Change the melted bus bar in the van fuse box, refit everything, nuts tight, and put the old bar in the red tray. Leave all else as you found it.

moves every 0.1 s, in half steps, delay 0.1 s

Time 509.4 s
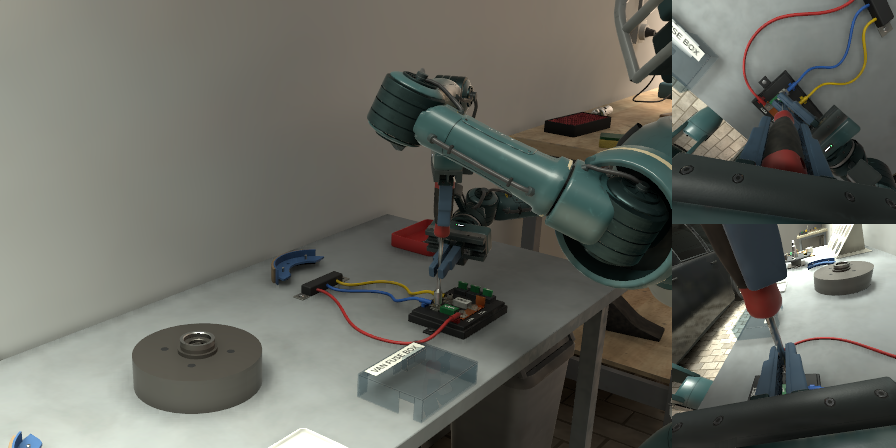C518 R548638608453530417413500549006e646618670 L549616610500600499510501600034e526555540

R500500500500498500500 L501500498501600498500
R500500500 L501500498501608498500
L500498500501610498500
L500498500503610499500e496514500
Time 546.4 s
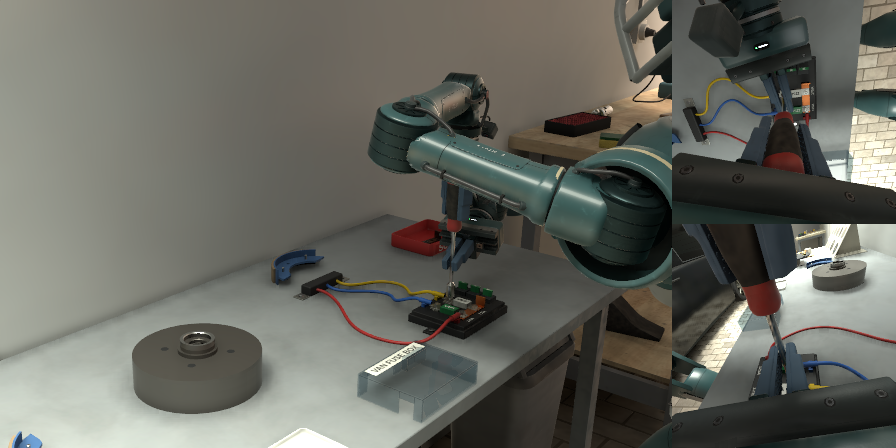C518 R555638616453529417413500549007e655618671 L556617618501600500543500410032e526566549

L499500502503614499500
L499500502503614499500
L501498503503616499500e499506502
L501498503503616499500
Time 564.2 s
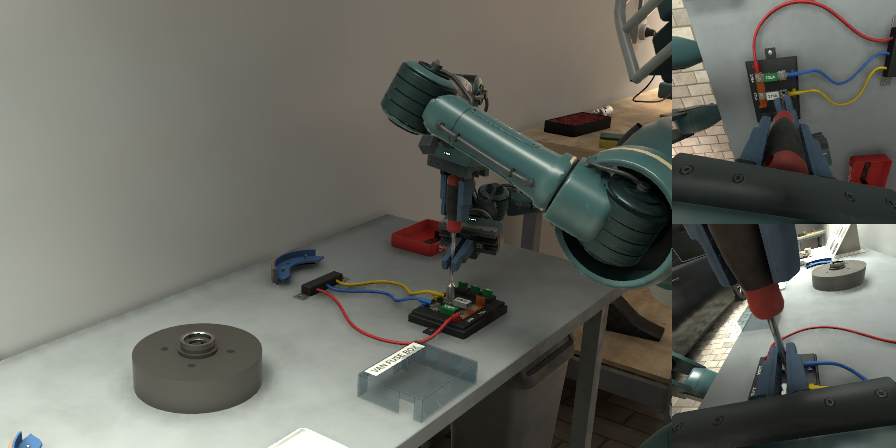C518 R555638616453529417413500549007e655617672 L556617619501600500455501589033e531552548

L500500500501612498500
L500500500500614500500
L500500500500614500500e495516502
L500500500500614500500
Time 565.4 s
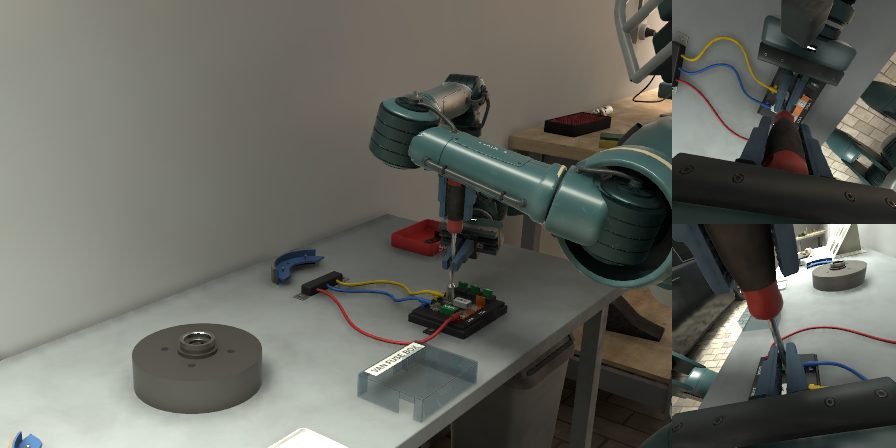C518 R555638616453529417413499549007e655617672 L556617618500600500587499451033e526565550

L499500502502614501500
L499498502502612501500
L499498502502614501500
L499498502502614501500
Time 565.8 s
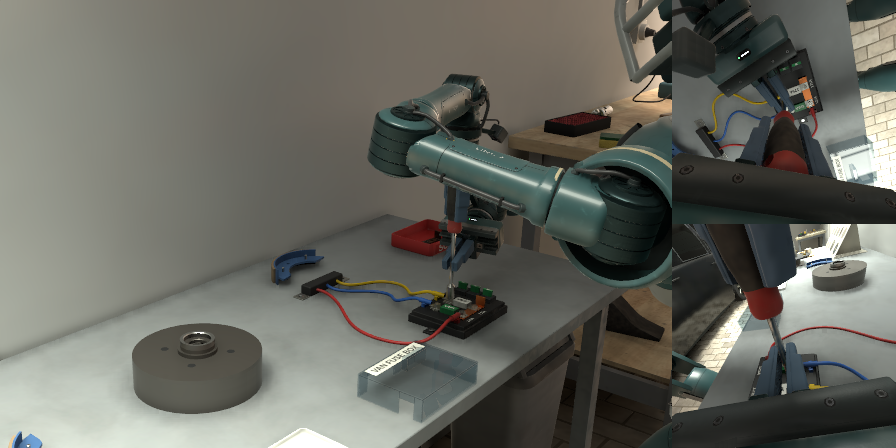C518 R555638616453529417413500549007e655617672 L556617618500600500520500402033e526568550

L499498502502612501500
L499498502502612501500
L499498502503612499500
L499500502503612499500e498506499
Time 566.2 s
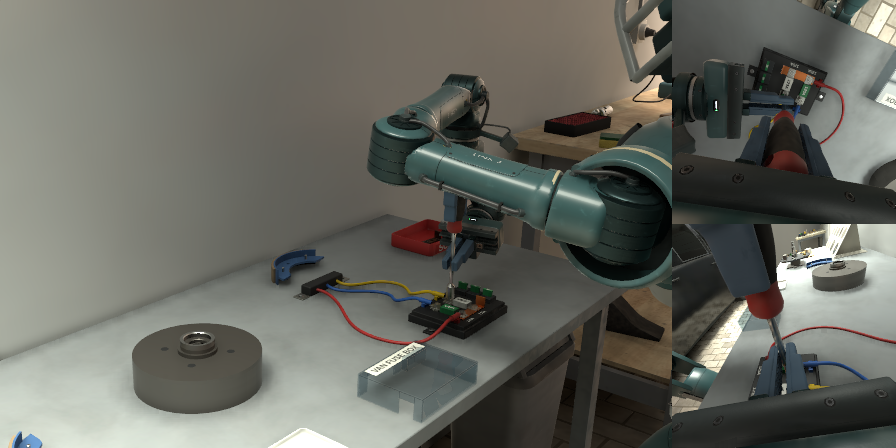C518 R555638616453529417413500549007e655617672 L556617618500600500439500421033e525571550

L499500502503612499500
L501500503502612501500
L501498503502606501513
L499498502503566499500
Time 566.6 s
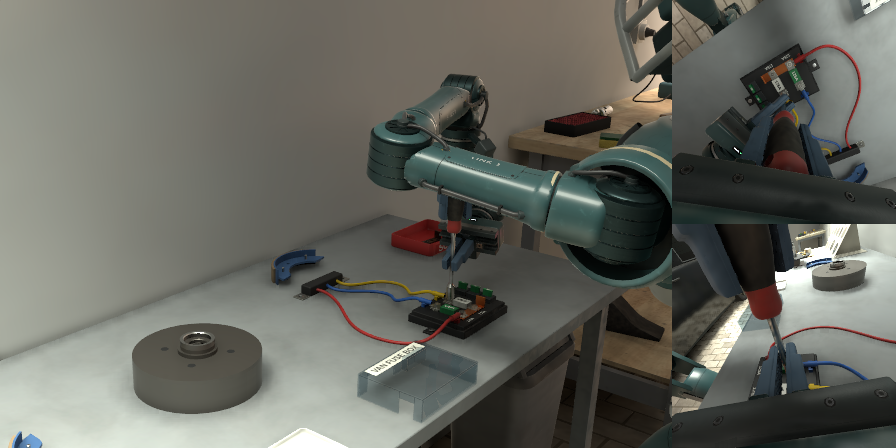C518 R555638616453529417413500549007e655617672 L556617618500600500400500493035e525573551

hold
hold
L502502501500492500500
L502502501498450499500
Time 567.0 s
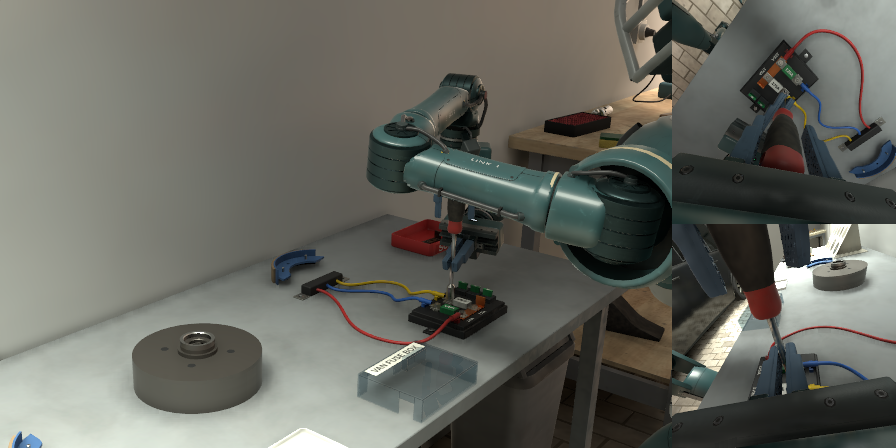C518 R555638616453530417413499549006e655617672 L555617619501600501401501511046e525574550

L500500500497406501500
L500498500497388501500
L501500498500386500500e502482496
L501500498500384500500
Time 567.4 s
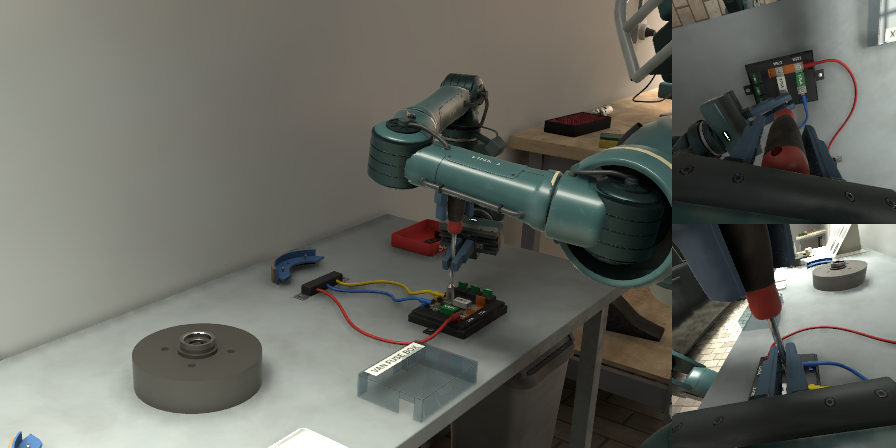C518 R555638616453530417413499549006e655617672 L556617619501600500416500446046e525572551

L500500500500384500500
L500500500498382499500
L500500500499382497500
L500500500501384498500
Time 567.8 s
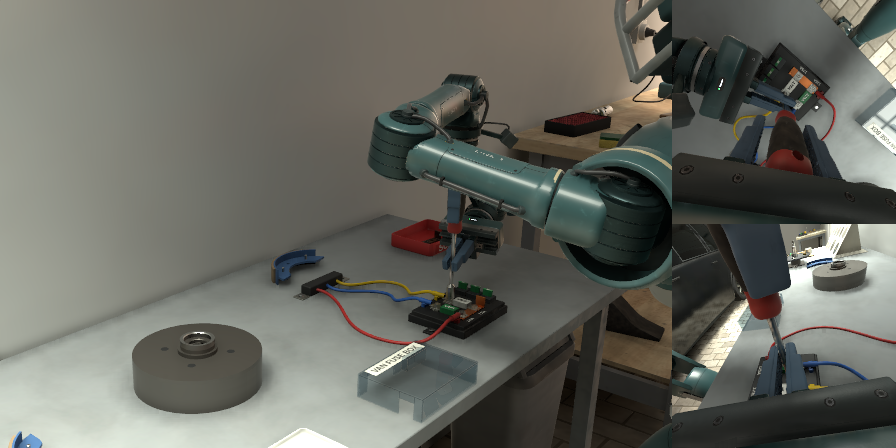C518 R555638616453530417413499549006e655617672 L556617618501600499489500401046e526569550

L500500500500382500500
L500500500498384499500
L500500500500384500500
L500500500500384500500e503480497
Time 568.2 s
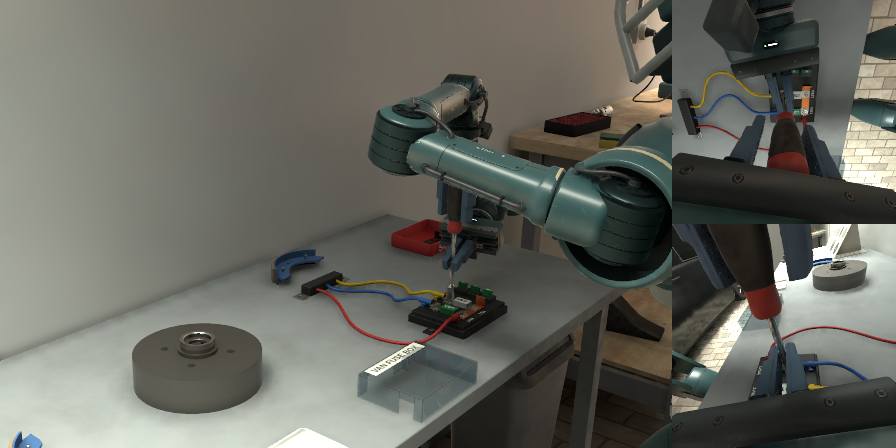C518 R555638616453530417413499549006e655617672 L556617619501600500570499428046e526567550

L501500498498384499500
L500500500498384499500
L500500500500384500500
L500500500500382500500
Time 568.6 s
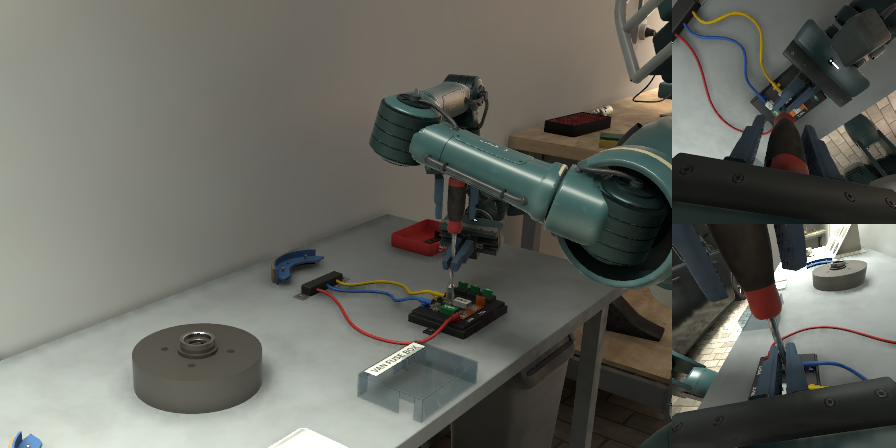C518 R555638616453530417413499549006e655617672 L556617619501600500600499509046e527563549

L500500500498384499500
L500500500498384499500e507478499
L500500500500384500500
L501500498500384500500
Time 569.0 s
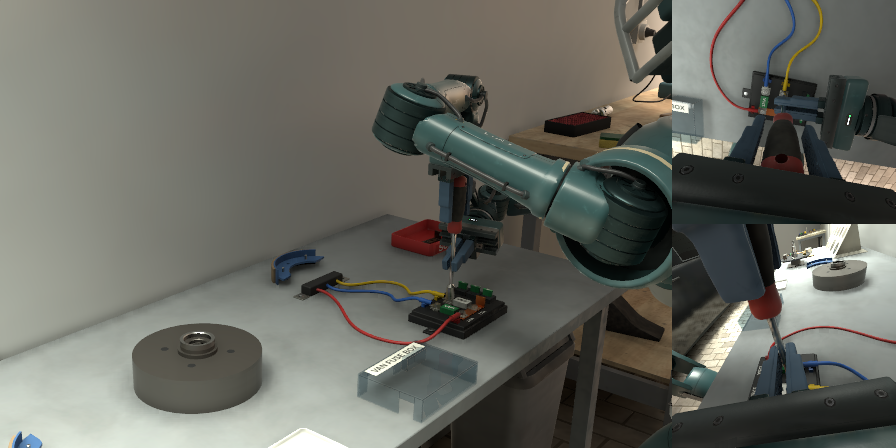C518 R555638616453530417413499549006e655617672 L556617619501600500556499583046e528560549

L500500500498384499500
L500500500498384499500
L500500500500384500500e513472499
L501500498498384499500
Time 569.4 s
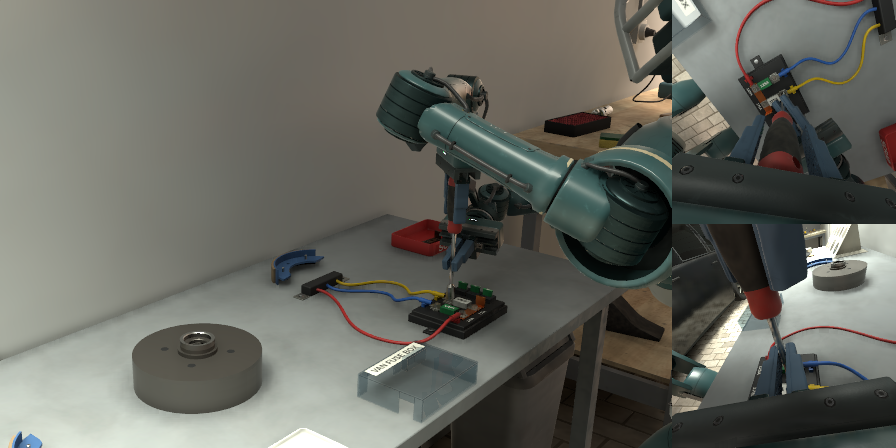C518 R555638616453530417413499549006e655617672 L556617618501600500471500596046e529555548

L500500500498394499460
L499500502500432500460
L500500500500476500460
L501500498500496500466
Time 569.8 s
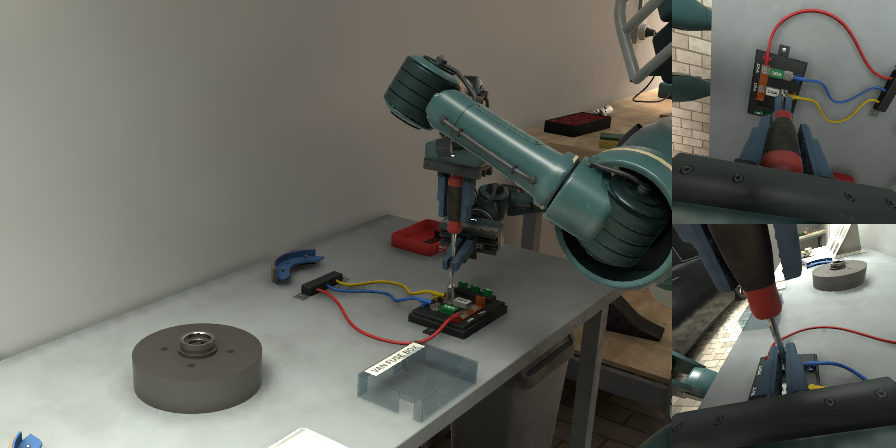C518 R555638616453529417413500549007e655618672 L556617618501600500420501560030e532550548

hold
hold
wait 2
L499500502500524500500
L501500503500550500500
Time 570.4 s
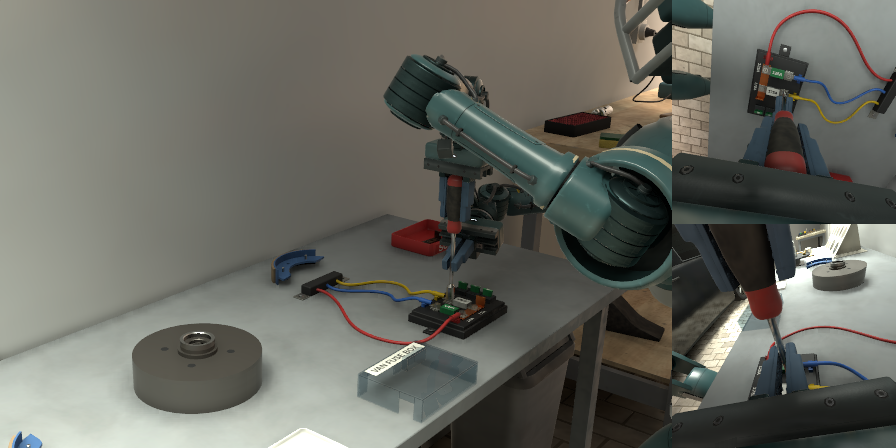C518 R555638616453530417413499549006e654617672 L556617618501600500420500560029e532550548

L501500503500570500500
L502500501500582500500
L500500500502588501500
L500500500503590499500
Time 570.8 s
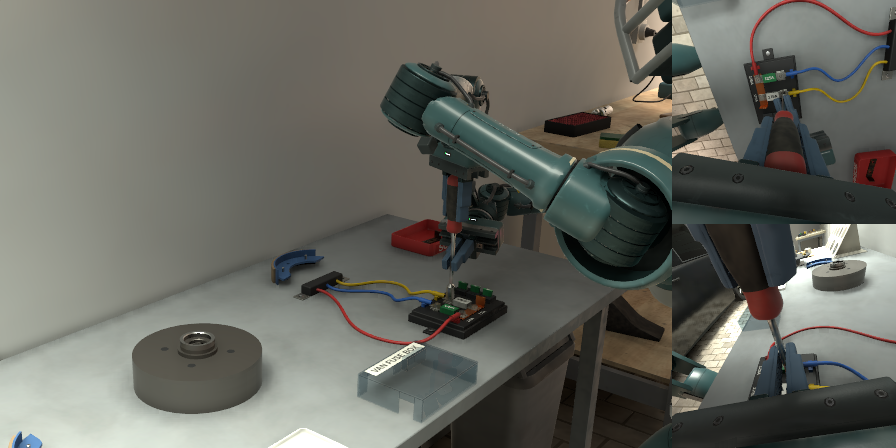C518 R555638616453529417413500549007e655618672 L556617619500600500458500591029e530553549

L500500500501592498500
L500500500500590500500
L500500500502592501500
L500500500502592501500
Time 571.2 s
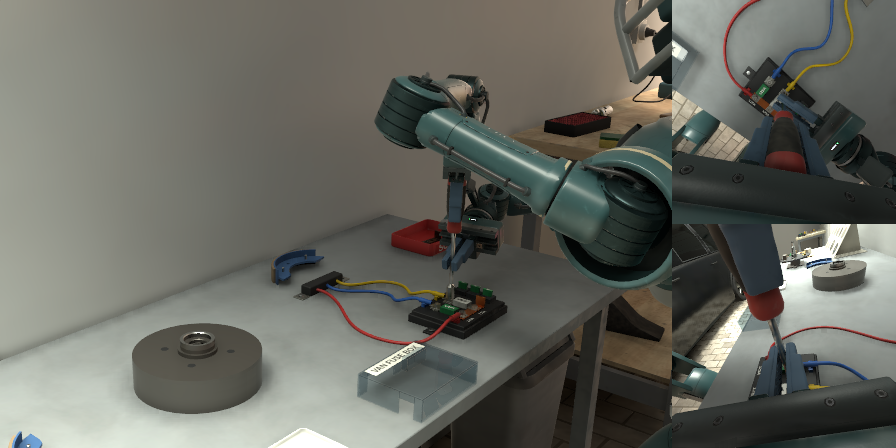C518 R555638616453529417413500549007e655618672 L556617619501600500525500597029e528558549

L500500500500590500500
L500498500500592500500e497508501
L500498500500592500500
L500498500502592501500
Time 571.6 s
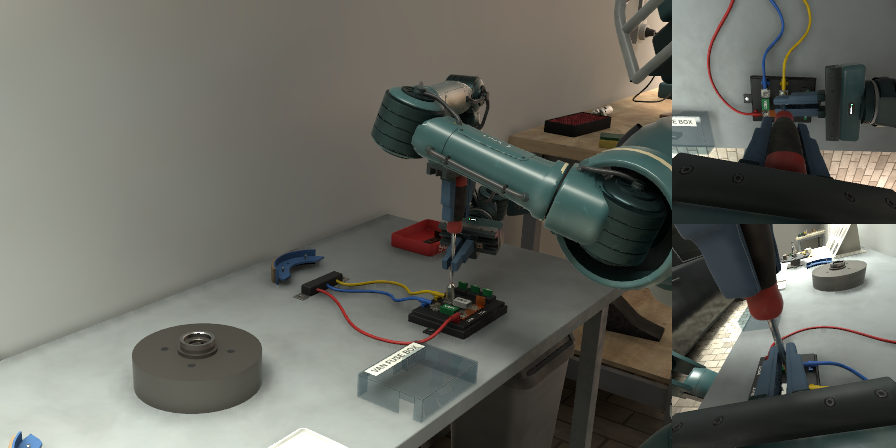C518 R555638616453529417413500549007e655618672 L556617618501600500582500558029e527561549

L500500500502592501500
L497500501501590498500
L497500501501590498500
L500500500502590501500
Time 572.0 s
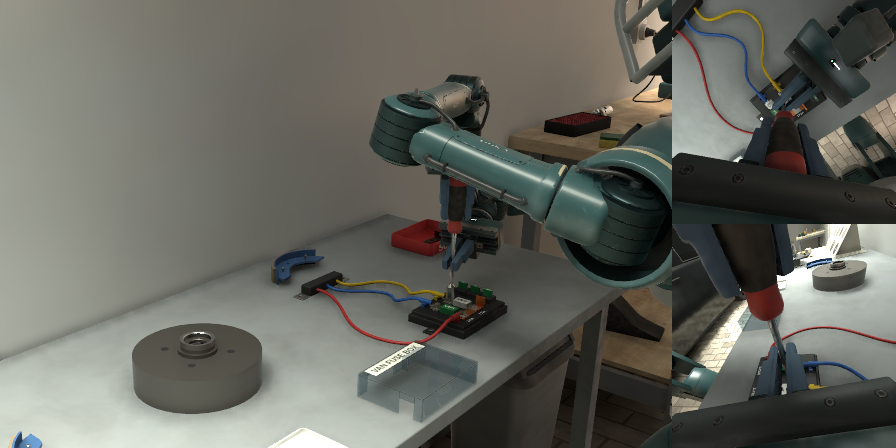C518 R555638616453529417413500549007e655617672 L556617618501600500600499492029e526564549

L500500500502592501500
L499500502502592501500
L499500502500592500500
L499498502502590501500e499506502
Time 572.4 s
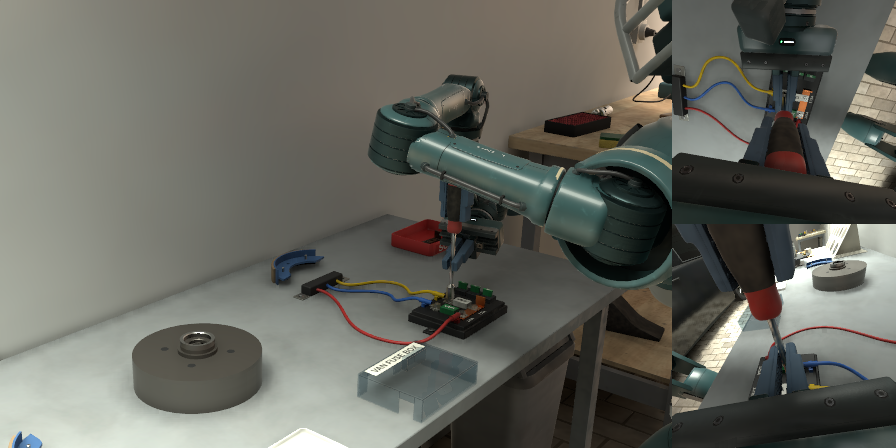C518 R555638616453529417413500549007e655617672 L556617618501600500571499430029e526567550

L499498502503592499500
L499498502503594499500
L499498502502594501500
L499500502502590501500
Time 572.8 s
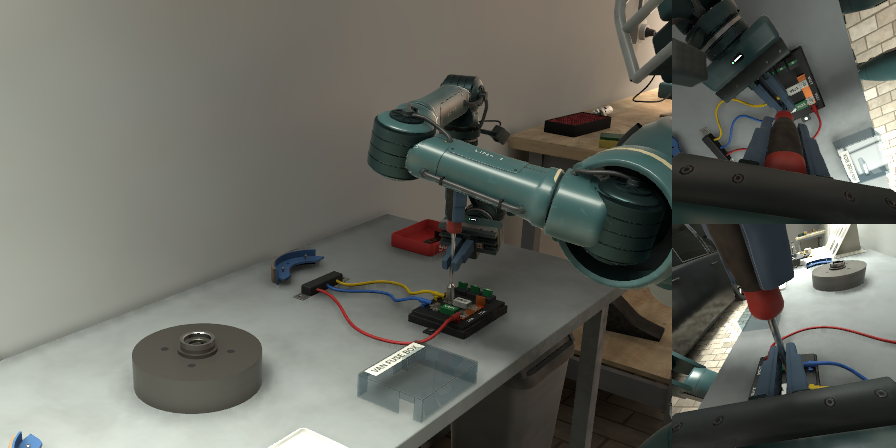C518 R555638616453529417413500549007e655617672 L556617618501600499512499401029e525569550

L499500502502572501500
L501498503502550501500
L501498503502538501500
L502498501502536501500
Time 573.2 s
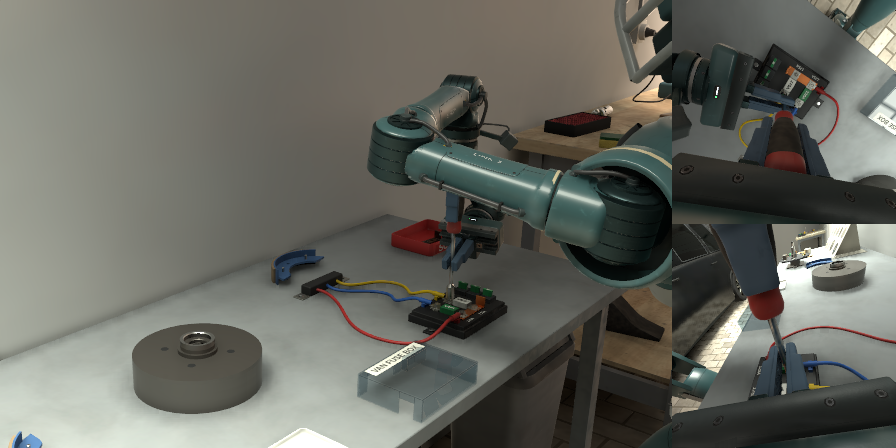C518 R555638617453529417413500549007e655617672 L555617618501600499463500407029e525571550

R500500500500500500500 L500500500500490500500
hold
hold
hold
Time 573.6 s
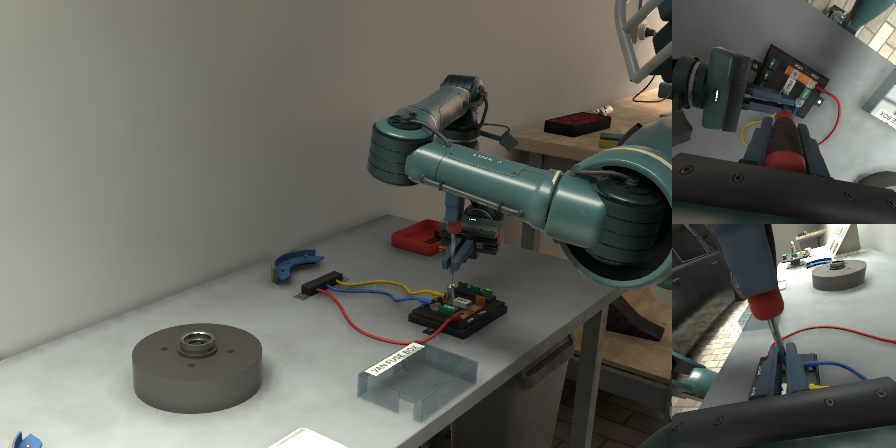C518 R555638616453529417413500549007e654617672 L555617618501600499462500408029e525571551

hold
R500500500500500500517
hold
hold
hold
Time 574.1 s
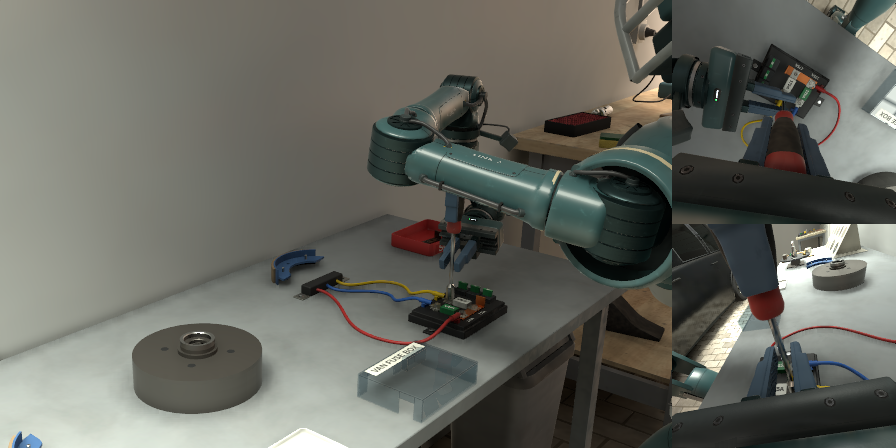C518 R555638616453529417413500549022e654617672 L555618618501600499462500407029e525571550

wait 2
R502498505
R508496512
R515490526 L500494500
R523486541 L500488500
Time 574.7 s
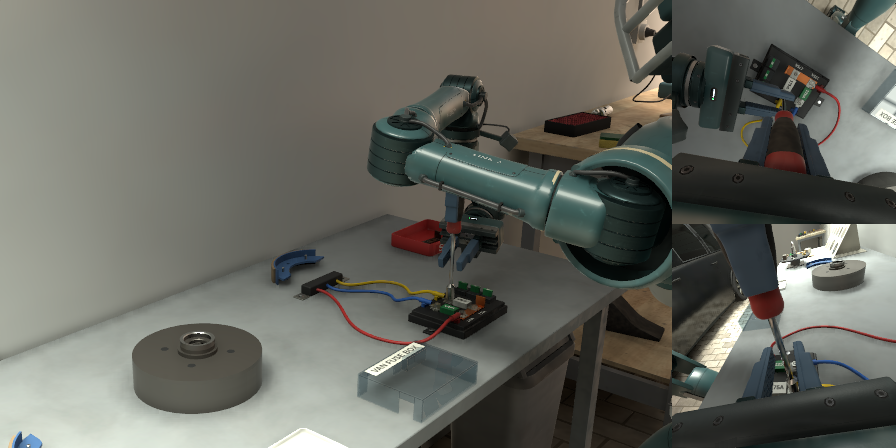C518 R555637618453529417413500549024e655617672 L555618618501600499462500407029e525571550

R530480555500500500518 L500476500
R537476569 L500466500
R545472581 L500464500
R550470590 L502472501
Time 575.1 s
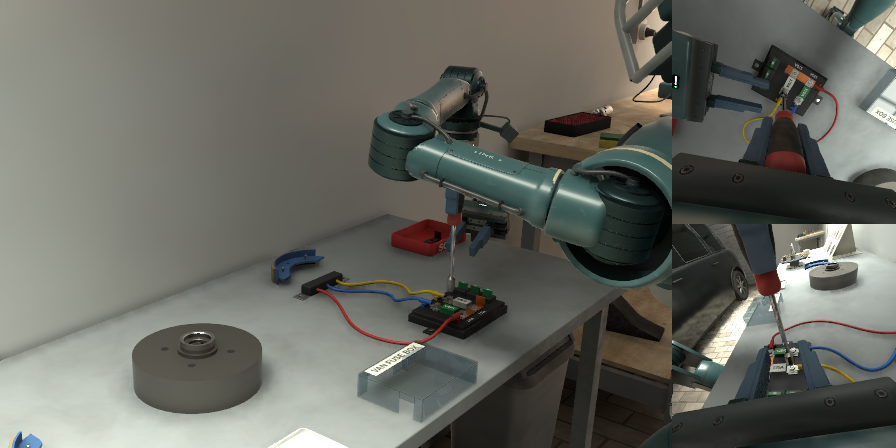C518 R562633630453530417413500549039e663614674 L555613618501600499462500407029e526569551

R551466592 L500482500
R551460584503500499500
R542448553506504496500 L501498498501492498500
R528434510510508491500e537450510 L503500497505478493500
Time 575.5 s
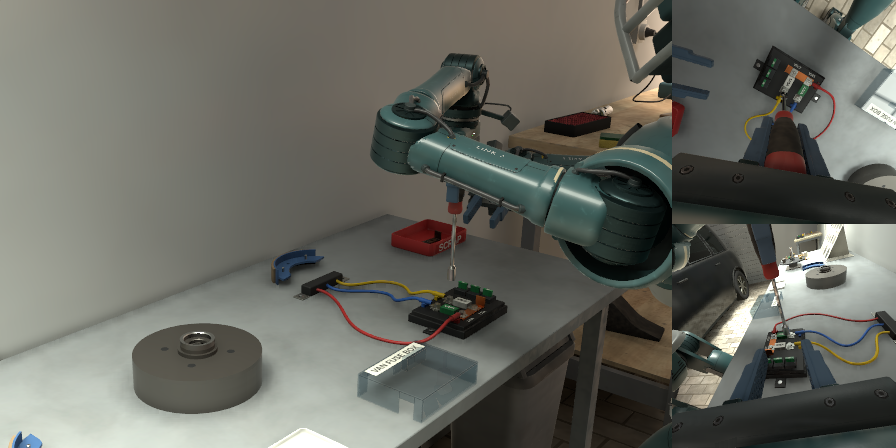C518 R573625649453530417413500549042e672608676 L555609619501600499462500407029e526567551

R517422472516512488500 L506500496511456485500
R508412447519516487500 L506500496517432477500
R507416440517516486500 L507498494516414468500
R507436444516514488500 L507496494515408461500
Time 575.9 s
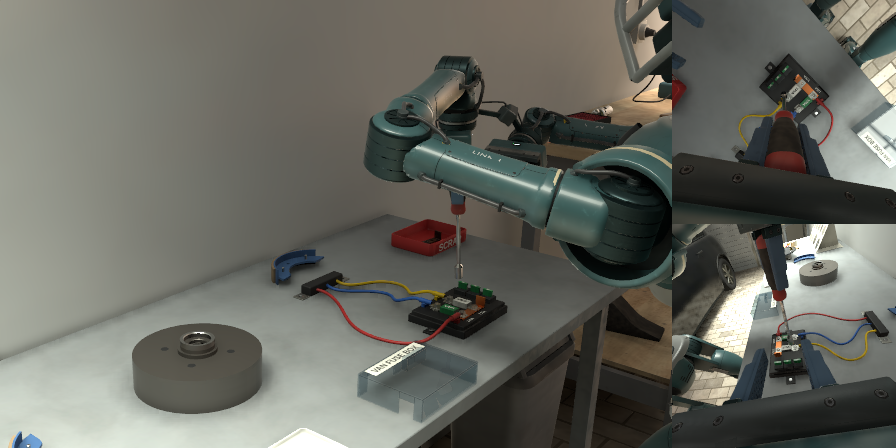C518 R578608645449543426418501557042e680597678 L556609618510599509495510401029e523569545

R503462458513510490500 L509496495511406455500
R502490477507506494500 L510496493505408450500e479524434
R500504489 L507496494501410444500e483522434
R501504498 L507494494497414437500
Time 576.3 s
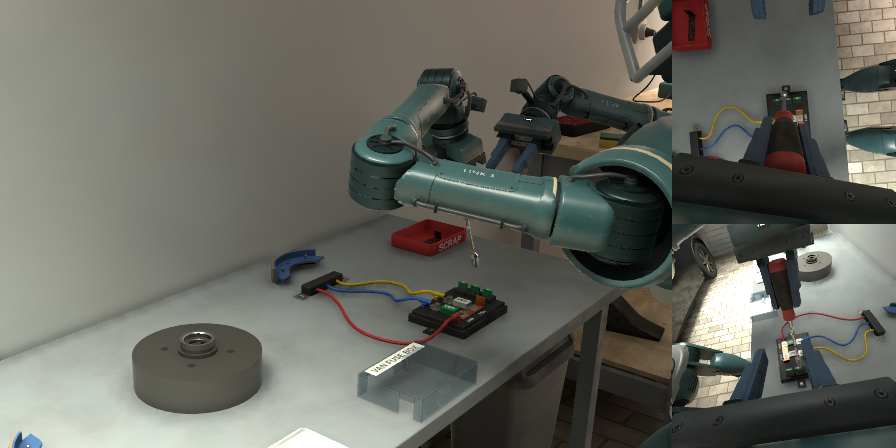C518 R579600636446554435423500564042e680590679 L558608617528591531563507423029e518575531

L508494492492418433500
L508492492489424430500
L508492492487428426500
L505492493483432420500
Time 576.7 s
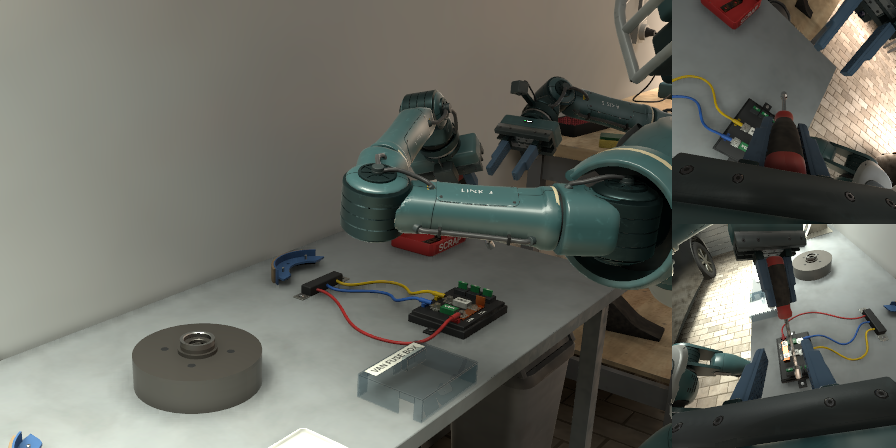C518 R579600636446554435423501564042e680591679 L560607615544574550590464475029e515582517

L505492493479440419500
L506492492479446419500
L505492493482458433500e506516461
L502494495486474452500e504508471
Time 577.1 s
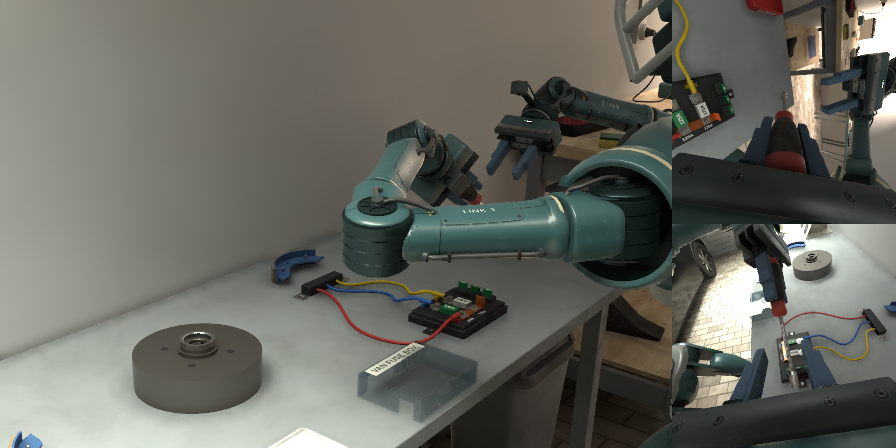C518 R579600636446554435423501564042e680591679 L561605614555552566553418520029e516589505

L501498498493486471500
L500500500
L500498500499500497500
hold
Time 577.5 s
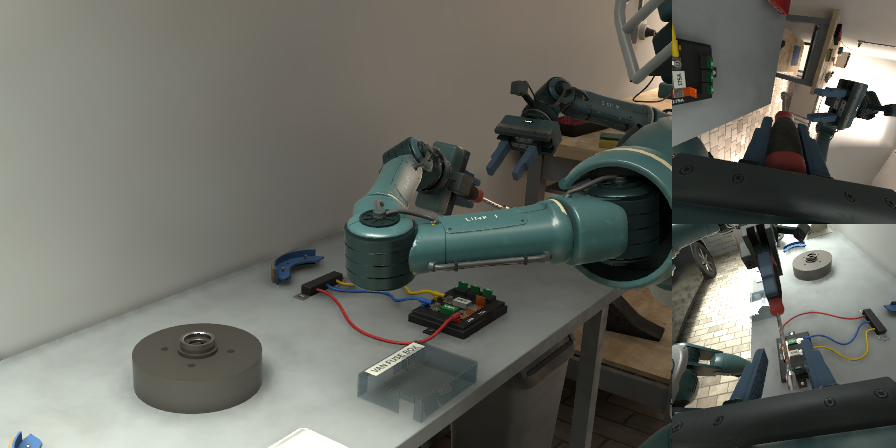C518 R579600636446554435423501564042e680591679 L561604613558542570528409531029e517590501

L500500500
R498504495498500499488
R492508488
R485516480497498497500
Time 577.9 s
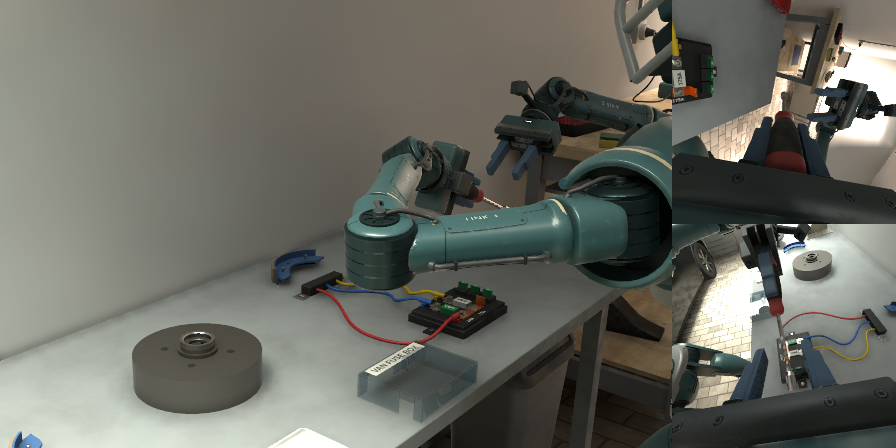C518 R579600635446554435423501564039e680591679 L561604613558542570528409532029e517590501

R478524471495496496500
R476528465495496496500
R477524468497498497500
R479520473
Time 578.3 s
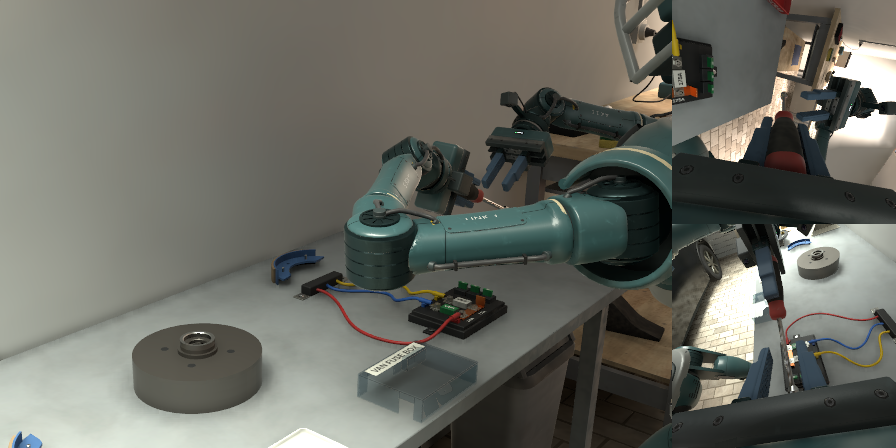C518 R574605629450553432422505562030e674594679 L561605613558542570528409532029e517590501

R483518475498500499500
R487516479e487502501
R490510487
R494506493
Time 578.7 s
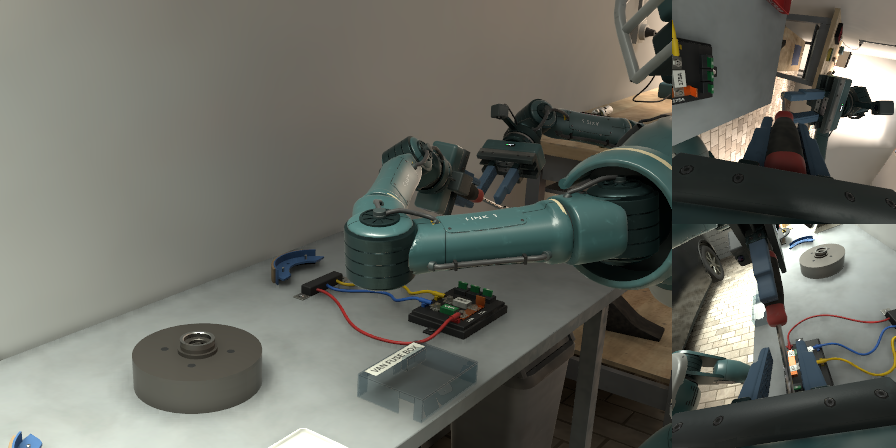C518 R570609624450553431422507562030e669595680 L561604613558542570528409532029e517590501

hold
hold
R500498500500500500470
hold
